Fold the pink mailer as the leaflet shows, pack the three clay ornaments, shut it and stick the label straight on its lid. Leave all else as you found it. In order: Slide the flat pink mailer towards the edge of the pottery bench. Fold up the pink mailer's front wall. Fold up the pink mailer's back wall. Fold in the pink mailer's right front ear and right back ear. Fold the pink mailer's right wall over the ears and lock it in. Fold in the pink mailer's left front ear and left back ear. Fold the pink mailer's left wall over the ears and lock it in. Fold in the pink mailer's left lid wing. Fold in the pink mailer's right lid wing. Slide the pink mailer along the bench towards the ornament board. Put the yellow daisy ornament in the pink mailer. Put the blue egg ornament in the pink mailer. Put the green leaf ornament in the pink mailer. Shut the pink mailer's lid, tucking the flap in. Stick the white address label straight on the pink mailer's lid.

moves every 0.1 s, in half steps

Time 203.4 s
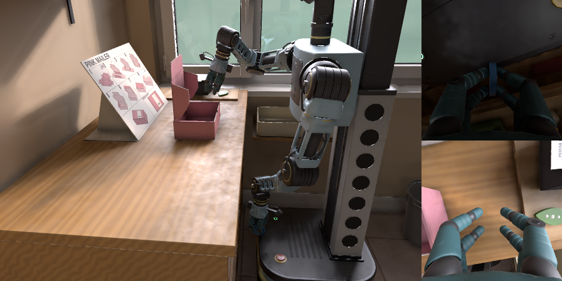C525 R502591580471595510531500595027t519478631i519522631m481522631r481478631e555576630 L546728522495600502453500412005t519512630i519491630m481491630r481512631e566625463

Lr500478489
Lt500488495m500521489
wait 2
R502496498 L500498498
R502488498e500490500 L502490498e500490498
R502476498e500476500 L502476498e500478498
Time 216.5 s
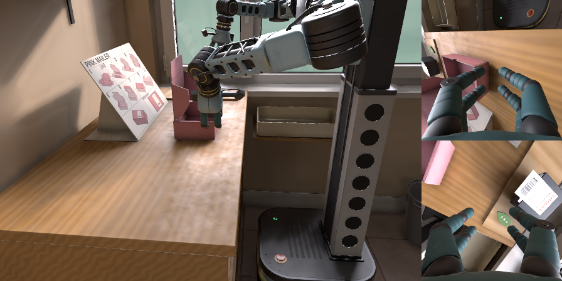C525 R509569597482598500453492588057t519463631i519537631m481537631r481463631e581520640 L502584472506582557491557419021t519519631i519481631m481481631r481519632e553519391

R529592570511410484500
R529592570513410483500
R529592568513412483500
R529592568510428486500
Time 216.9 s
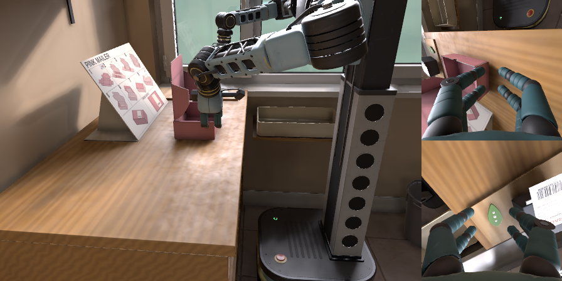C525 R513583608491600500417493556057t519463631i519537631m481537631r481463631e586518641 L502584472506582557491557419021t519519631i519481631m481481631r481519632e553519391

R528588564506448491500
R521564547505470495500
R513536528
R506514511502494500500
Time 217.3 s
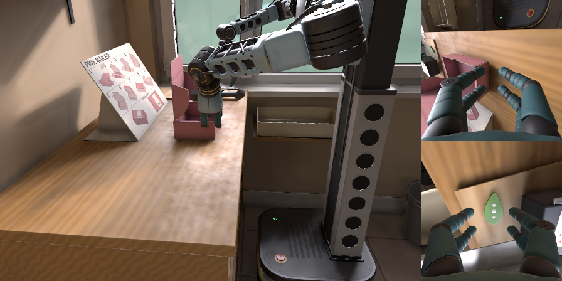C525 R516595616496600501407496535057t519463631i519537631m481537631r481463631e587518641 L502584472506582557491557419021t519519631i519481631m481481631r481519632e553519391

hold
R502500500
hold
R502502500t500504500i500497500m500496500r500504500
R495522495500504500500t500507499i500490499m500490499r500510499
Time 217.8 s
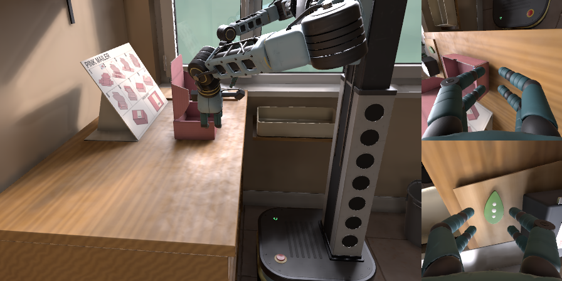C525 R517596617496600501406496535056t519464631i519536631m481537631r481464631e588518641 L502584472506582557491557419021t519519631i519481631m481481631r481519632e553519391

R488544492500508500500t500503500i500497500m500496500r500503500
R488556492500508500500t500509499i500486498m500486498r500514498
R491552496500506500500t500499500i500502500m500502500r500498500
R498536498
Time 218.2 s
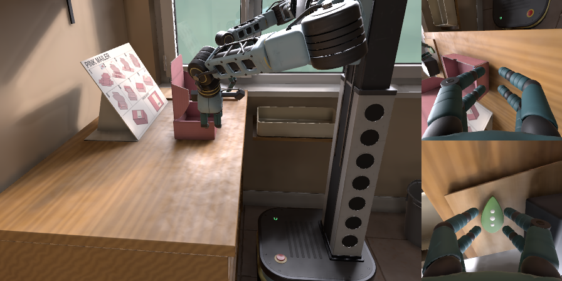C525 R515603616496600501408496538039t519471630i519527630m481527630r481473630e585523640 L501584472506582557491557419021t519519631i519481631m481481631r481519632e553519391

Rt500496501i500506501
Rt500498501
hold
Rt500499500
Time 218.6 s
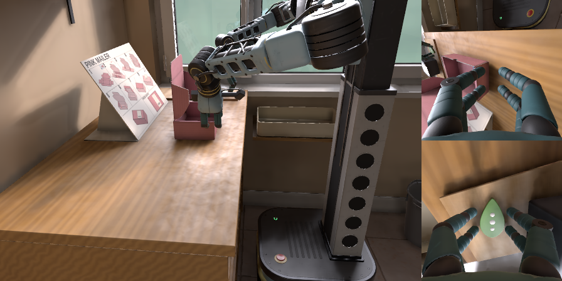C525 R515605616496600501408496538048t519468631i519533631m481533631r481468631e584524640 L502584471506582557491557419021t519519631i519481631m481481631r481519632e553519391

Rt500498500
Rt500505500i500495500m500495500r500505500
hold
Ri500495500
Rt500505500i500495500m500496500r500505500
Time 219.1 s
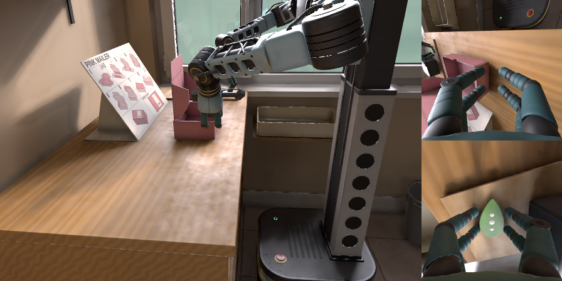C525 R515605616496600501408496538041t519471631i519529631m481529631r481471631e584524640 L502584471506582557491557419021t519519631i519481631m481481631r481519632e553519391

Rt500505500i500495500m500496500
Rt500505500i500495500m500501500r500499500
Rt500505500i500495500m500501500
Rt500505500i500495500
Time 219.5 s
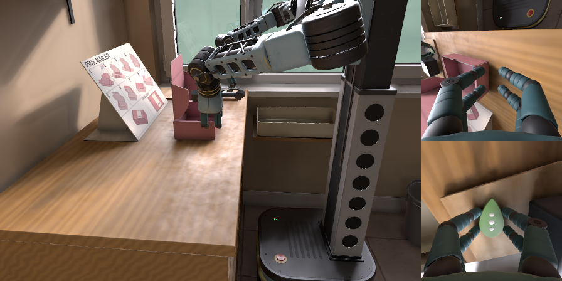C525 R515605616496600501408496538031t519476631i519524631m481529631r481471631e584524640 L502584471506582557491557419021t519519631i519481631m481481631r481519632e553519391

Rt500501500i500498500m500499500r500501500
Rt500505498i500491497m500491498r500509498
Rt500510497i500484494m500483496r500517496
Rt500513496i500480493m500480495r500520495
Ri500481493
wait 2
R504488499
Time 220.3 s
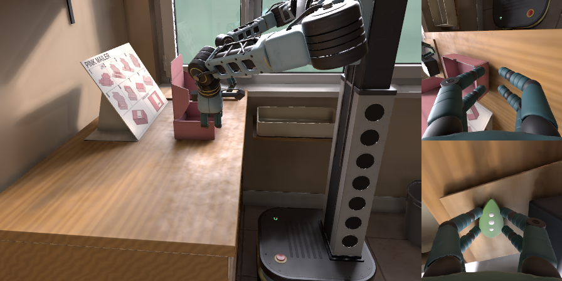C525 R515605616496600502408496538027t519478630i519522631m481526631r481472630e584524640 L502584471506582557491557419021t519519631i519481631m481481631r481519632e553519391

R506476499
R506474499
hold
hold
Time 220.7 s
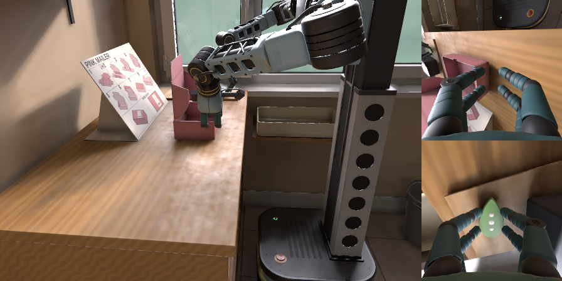C525 R515602616496600501408496538027t519478630i519522631m481526631r481473631e585522640 L502584472506582557491557419021t519519631i519481631m481481631r481519632e553519391

hold
hold
R500488465
R496476427500498500500
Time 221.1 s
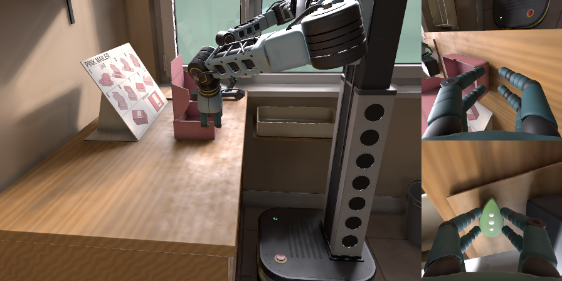C525 R515601614496600501408496538027t519478630i519522631m481526631r481473631e585522640 L502584472506582557491557419021t519519631i519481631m481481631r481519632e553519391

R497464397500482500500
R496460383502466498500
R500460380502450498500
R502460380502442498500
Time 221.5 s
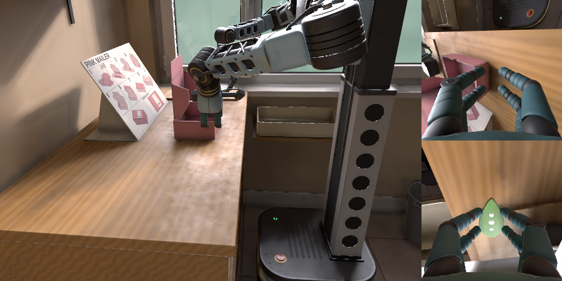C525 R515595596497600502402497522027t519478630i519522631m481526631r481473631e580528639 L502584472506582557491557419021t519519631i519481631m481481631r481519632e553519391

R504460379501438496500
R504458379501436496500
R502460380501434496500
R499462378502434498500
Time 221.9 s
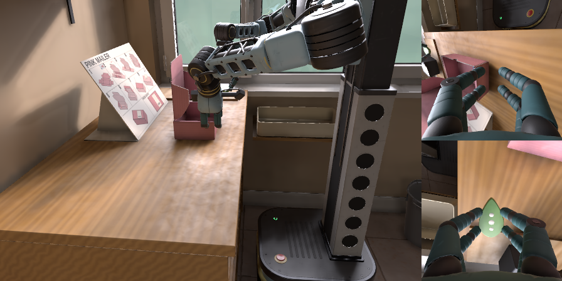C525 R515589578498600502401499488027t519478630i519522631m481526631r481473631e570537633 L502584472506582557491557419021t519519631i519481631m481481631r481519632e553519391

R493466379501434496500
R487468378501436496500
R475472379501436496500e391516421
R465478380502436498500e389492419
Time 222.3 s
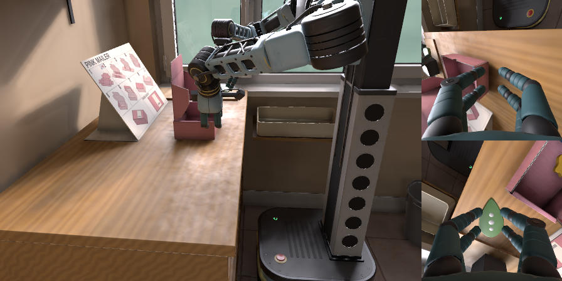C525 R512585559500600502411501455027t519478630i519522631m481526631r481473631e555543623 L502584471506582557491557419021t519519631i519481631m481481631r481519632e553519391

R452486385502434498500e391470421
R443494391502436498500e400468413
R434506399502450498500
R431520405500466500500
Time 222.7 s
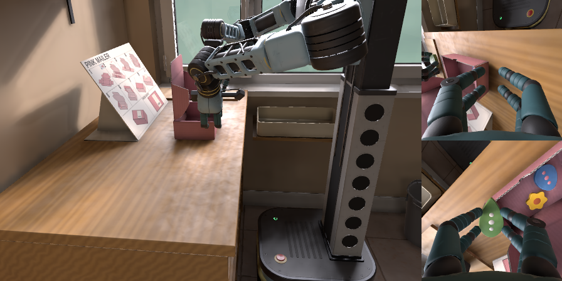C525 R503584542501600504430504429027t519478630i519522631m481526631r481473631e538540609 L502584471506582557491557419021t519519631i519481631m481481631r481519632e553519391

R431544417498480500500
R439570434
R449594457
R463604476498500502500
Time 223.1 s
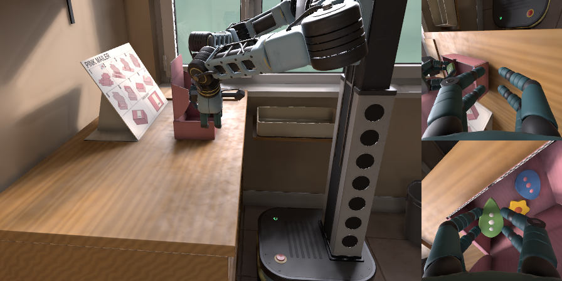C525 R493595531502600504435504424027t519478630i519522631m481526631r481473631e532541596 L501584471506582557491557419021t519519631i519481631m481481631r481519632e553519391

R478590492
R489564498
R498542500
R500530502
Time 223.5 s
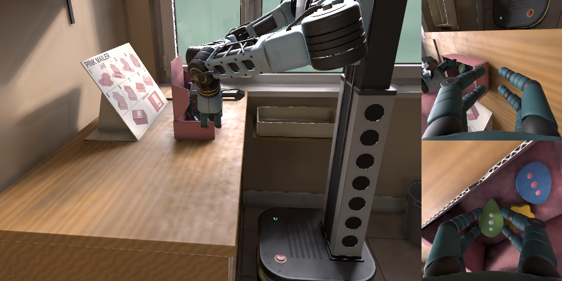C525 R491605530501600504434503425027t519478630i519522631m481526631r481473631e533545592 L502584471506582557491557419021t519519631i519481631m481481631r481519632e553519391

hold
hold
hold
hold
hold
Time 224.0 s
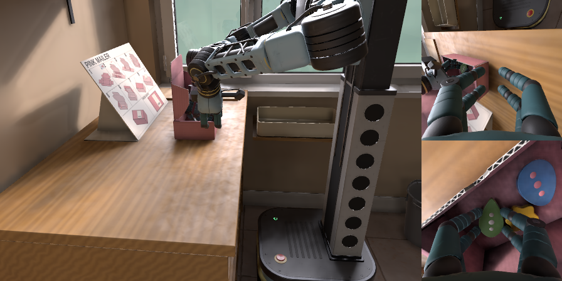C525 R491607530501600503434503425027t519478630i519522631m481526631r481473631e533546592 L502584471506582557491557419021t519519631i519481631m481481631r481519632e553519391

hold
hold
R501502504
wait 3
Rt500508498i500486496m500486496r500515496
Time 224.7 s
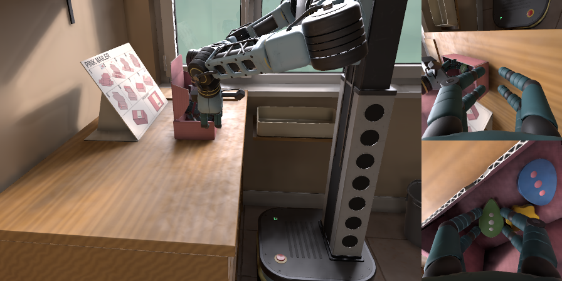C525 R491607531501600503434503425027t519478630i519522631m481526631r481473631e533546592 L502584471506582557491557419021t519519631i519481631m481481631r481519632e553519391

Rt500503499i500495499m500495499r500505499
Rt500499500i500501500m500501500r500499500
Rt500497500i500503500m500503500r500497500
Rt500495500i500505500m500505500r500495500
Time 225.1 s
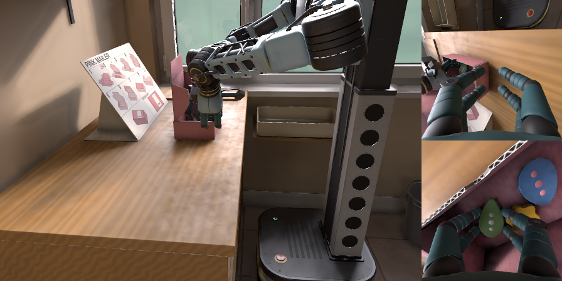C525 R491607531501600503434503425032t519475631i519524631m481528631r481470631e533546592 L502584471506582557491557419021t519519631i519481631m481481631r481519632e553519391

Rt500492500i500510500m500507500r500493500
R502498502i500511500r500495500
Ri500510500m500502500r500500501
R502496502i500508500m500499500r500502500
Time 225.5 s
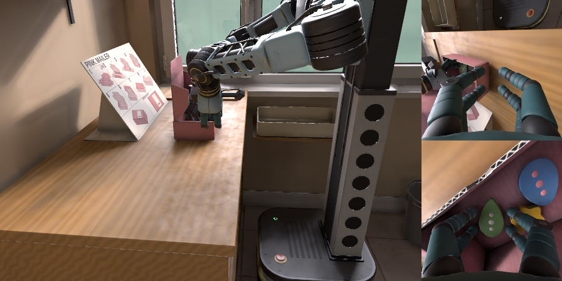C525 R491607531501600503434503425049t519468631i519534631m481533631r481466631e533546592 L502584471506582557491557419021t519519631i519481631m481481631r481519632e553519391

R502488502i500501500
R504474499i500498500
R502456491
R501440482i500497500
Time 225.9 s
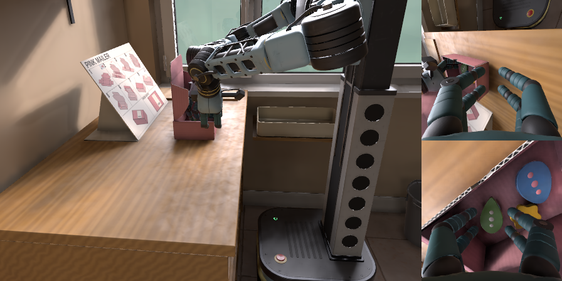C525 R491603530501600503434503425049t519468631i519533631m481532631r481468631e533545593 L502584471506582557491557419021t519519631i519481631m481481631r481519632e553519391

R503428473
R508424468e478470480
R514424465
R516428466
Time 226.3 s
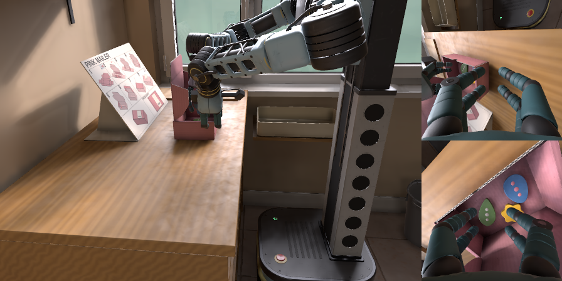C525 R492592525500600503434503425048t519468631i519532631m481532631r481468631e530541590 L502584471506582557491557419021t519519631i519481631m481481631r481519632e553519391

R514446477
hold
hold
hold
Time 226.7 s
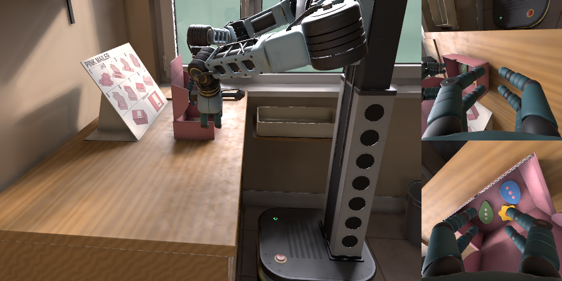C525 R493586523501600503434503425048t519468631i519532631m481532631r481468631e529539588 L502584471506582557491557419021t519519631i519481631m481481631r481519632e553519391

hold
hold
R508460488497522505500t500511500i500488500m500488500r500512500 L474502511504500499500t500497499i500505499m500504499r500495499
R512422477496542509500e486470492 L445504523506500499500t500490496i500515494m500515494r500484494
R514388467492560514500t500511500i500488500m500488500r500512500e474438493 L418506532508500500500t500495499i500507498m500506498r500493498
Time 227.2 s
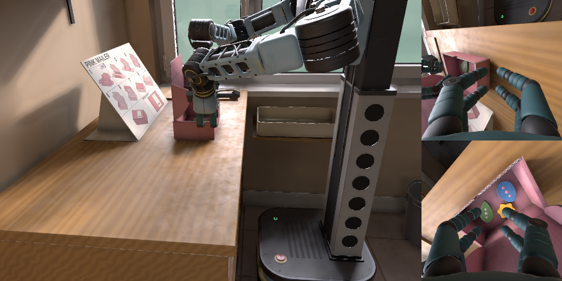C525 R494580521498600502426500433030t519477631i519523631m481523631r481477631e528538588 L497585473507581559491559420008t519513629i519489629m481488629r481511629e551520392

R511374463493566516500i500495500m500495500r500505500e468408492 L409508536510500500500t500490496i500515493m500515494r500484493e427528542
R503370463493570516500t500506498i500490497m500490497r500510497e466392484 L405510536510500500500t500501501i500499501m500499501r500500501
R495368464493570516500t500503500i500496500m500496500r500504500e471386477 L405510536510498500500t500504502i500493503m500494503r500506503
R482370467491570516500t500503501i500496501m500496501r500504501e479386474 L405510536508498500500r500509504
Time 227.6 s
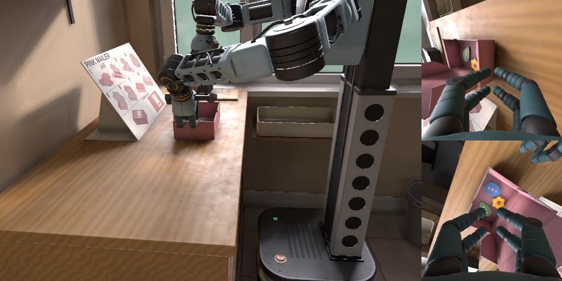C525 R494560515490599501407491465016t519483630i519516630m481516630r481484630e523523586 L482587478508577563492564423008t519513630i519490629m481489629r481510629e539525399

R470374469491570516500i500499501e485392466 L405510538508498500500
R447388476491570516500t500505498i500491497m500492497r500508497e493408463 L408514542510500500500
R425410482491568516500t500515494i500477490m500477490r500523490 L411518545510500500500
R403456494494552513500t500501500i500501500m500501500r500499500 L416524551510498500500
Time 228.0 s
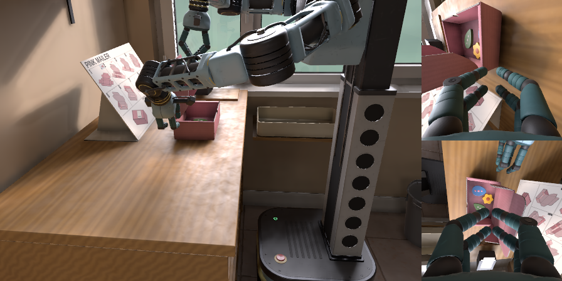C525 R485544511482598502402482501000t519491628i519504627m481506628r481494628e521508581 L468589485509574567492568427014t519515631i519485631m481485631r481515631e529529409

R395496506496532509500i500507503 L421528556509498502500
R418526509t500494503 L439536564507498503500
R451538509 L461546573504498501500
R479542508r500498501 L488554578e473528570
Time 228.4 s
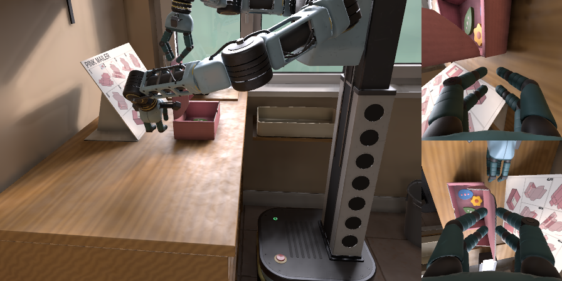C525 R473547511480598502403480511012t519486631i519514631m481514631r481485631e521507576 L458595494509571570492571430014t519515631i519485631m481485631r481515631e521535422

R495540505 L510554575e482528556
R500530502 L524544565e494516532
R500518502 L528528552500500502500
L522512532
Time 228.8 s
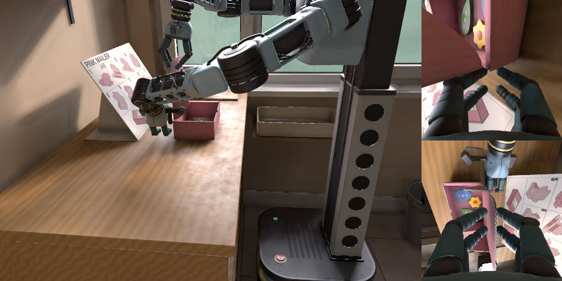C525 R472551511479598502403479511013t519485631i519515631m481515631r481485631e521510576 L461601504508571570492571430014t519515631i519485631m481485631r481515631e519538428

hold
hold
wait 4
L503498504
hold
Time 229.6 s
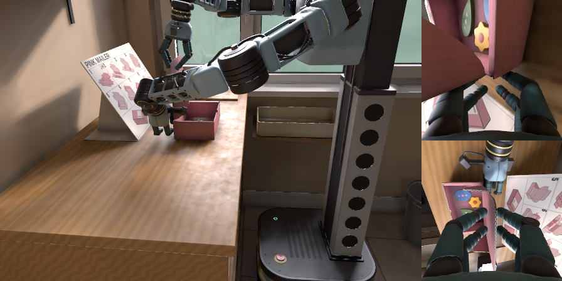C525 R472551512479598502403479511013t519485631i519515631m481515631r481485631e521510576 L462602505508570570492571430014t519515631i519485631m481485631r481515631e520538428

L503498506
hold
hold
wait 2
Rt500505500i500495500m500496500r500505500
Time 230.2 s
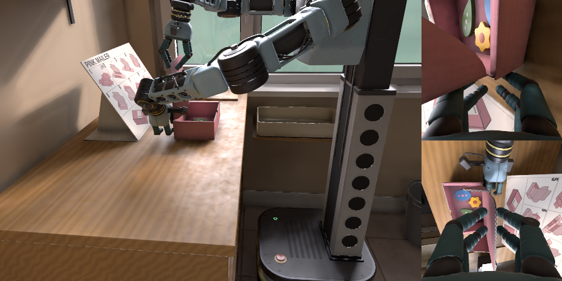C525 R472551512479598502403479511013t519485631i519515631m481515631r481485631e521510576 L462602506508570570492571430014t519515631i519485631m481485631r481515631e519538429

hold
Rt500505500i500495500m500496500r500505500
Rt500505500i500494500m500496500r500505500
Rt500505500i500494500m500496500r500505500
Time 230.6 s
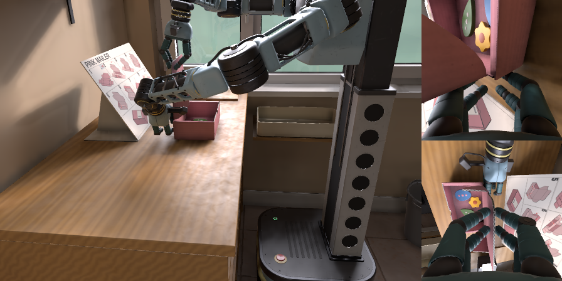C525 R472551512479598502403479511002t519491631i519510631m481511631r481490631e521510576 L462602506508570570492571430014t519515631i519485631m481485631r481515631e519538429

Rt500505500i500494500m500496500r500505500
Rt500500499i500500499m500495500r500502500
Rt500505497i500491495m500494497r500507496
R506500501502502512500t500510495i500484492m500487494r500514493
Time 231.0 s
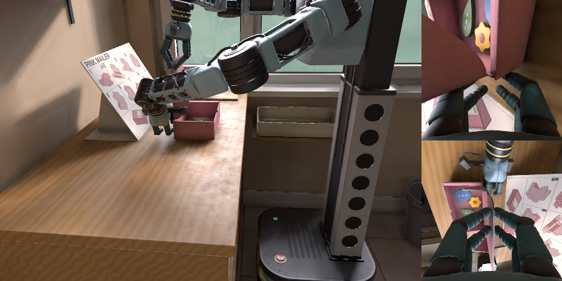C525 R472551512479598502403479511000t519493631i519508631m481508631r481492631e521510576 L462602506508570570492571430014t519515631i519485631m481485631r481515631e519538429

R516500499505502536500t500514493i500478489m500482490r500520489
R530502498507500558500i500479489r500519490
R540506498508500576500r500518490
R548512497510500584500t500512494m500482490
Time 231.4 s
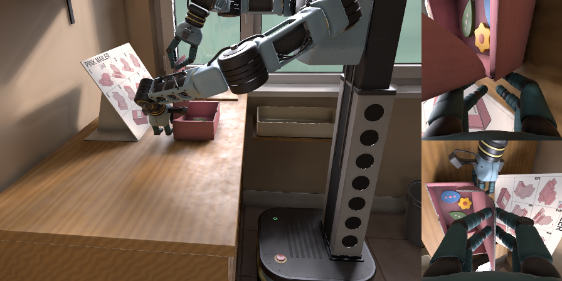C525 R475552511452587507413451510000t519494630i519508631m481508631r481494631e521510581 L462602506508570571492571430014t519515631i519485631m481485631r481515631e519538429

R554520496509498588500e501498506
R556528494509498590500e498502488
R554538494509498590500e495512460 L502498500
R548550495509498588500t500510496r500516492e495524440 Le498500502
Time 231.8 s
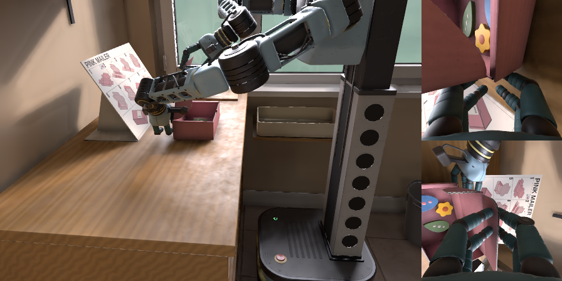C525 R482555511417555510446416506000t519496629i519510632m481510631r481496629e521510581 L462602506508570571492571430014t519515631i519485631m481485631r481515631e519538429

R538560497510498584500e498538425
R526564497508498574500t500507497m500479489r500512494e501546420
R516566499508500562500t500508496r500514493 Lt500499500
R506560499505500548500m500480490r500514492
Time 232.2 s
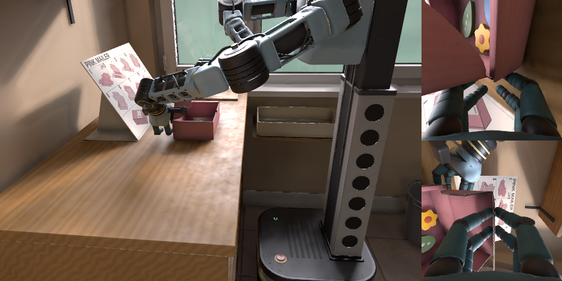C525 R486563510402518511482402503000t519496630i519510632m481510631r481496630e521515570 L462602506508570571492571430014t518515631i519485631m481485631r481515631e519538429

R498552500505500538500
R492546501505500526500t500511494i500479489m500482491r500516490e510550476
R490544502e509548492
R492536501e508542499
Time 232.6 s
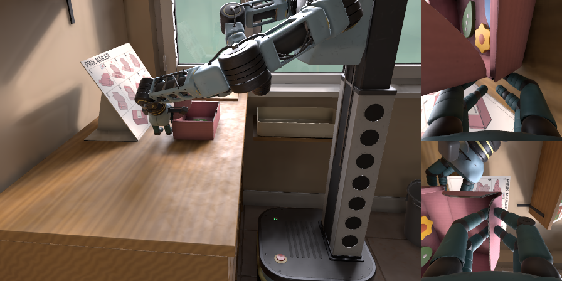C525 R485569510401503511497400501000t519494630i519510631m481510630r481495630e522523564 L462602506508571570492571430014t518515631i519485631m481485631r481515631e519538429

R494526501
Ri500480491m500483493
hold
R496512501501500496500
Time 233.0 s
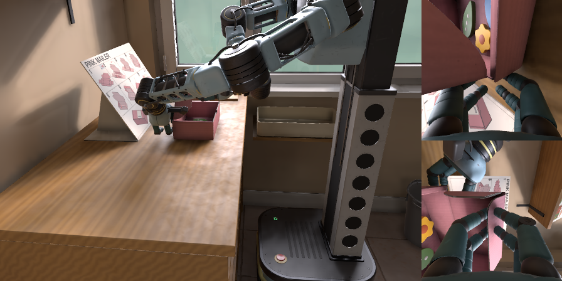C525 R485570510401501511499400501000t519494631i519510631m481510630r481494630e523526564 L462601506508570570492571430014t518515631i519485631m481485631r481515631e519538429

Rt500512494i500477489m500480491r500517490
Lt501500500
hold
hold
R500502500t500508496i500485494m500487495r500512494
